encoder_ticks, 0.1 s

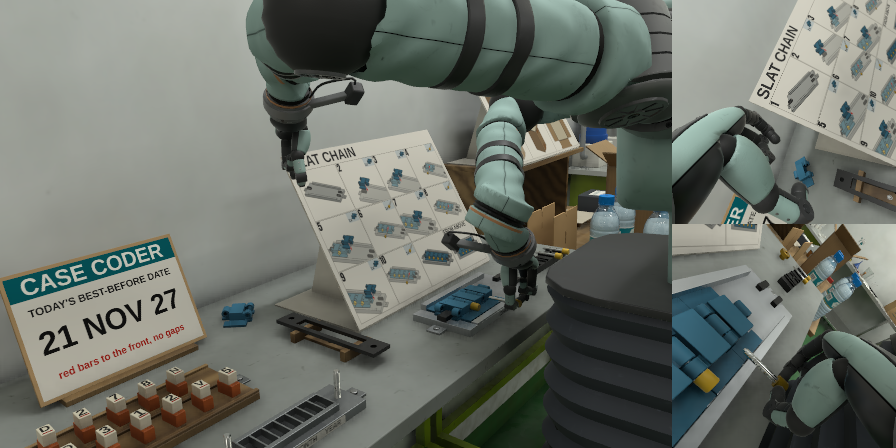R joints 87 -1 -102 95 134 -124 -112, 242 18 21, 0 -1 -100, 0 -100 1, 3, tips 15 27 90, 16 46 92, 6 38 53. L joints 69 89 -62 117 106 -58 28, 463 269 242, -1 0 -100, -82 57 0, 33, tips 13 -8 92, 13 -70 92, 5 -36 62. Torso joints 310. Base. Camera -141 850 395, 66 -71 -25, -74 -67 -5
3033,2038,891,3128,3578,641,776,3,15,27,90,16,46,92,6,38,53,2837,3062,1341,3379,3256,1390,2364,33,13,-8,92,13,-70,92,5,-36,62,310,0,0,2048

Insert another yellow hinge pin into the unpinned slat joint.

3014,2040,897,3126,3567,625,786,0,16,32,88,17,41,89,6,38,53,2837,3063,1342,3379,3257,1391,2363,33,13,-7,92,12,-70,92,5,-36,62,310,0,0,2048
